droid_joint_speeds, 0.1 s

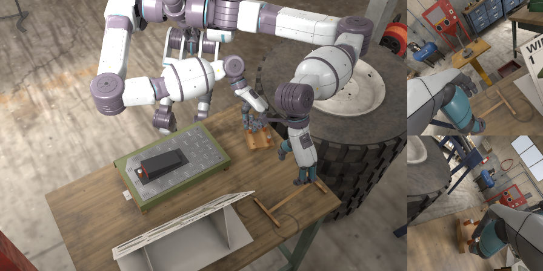R joints 117 -5 -92 118 39 -81 51, 445 364 54, 35 -5 -94, 35 93 8, 2, tips 21 41 154, 24 71 157, 9 55 92. L joints 151 73 -106 104 74 -90 72, 706 506 205, -13 -12 -98, -72 -67 17, 68, tips 22 -13 153, 33 -102 155, 9 -102 154. Torso joints 350. Base. Camera 1430 372 1255, -60 -12 -79, -19 98 0

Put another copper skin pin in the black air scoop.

[0.00, 0.00, 0.00, 0.00, 0.00, 0.00, 0.00, 1.00, 0.007, 0.031, -0.008, 0.009, -0.033, -0.008, 0.000, -0.009, -0.037, 0.00, 0.00, 0.00, 0.00, 0.00, 0.00, 0.00, 0.42, 0.000, 0.000, 0.000, 0.000, 0.000, 0.000, 0.000, 0.000, 0.000, 0.000, 0.000, 0.000, 0.00]
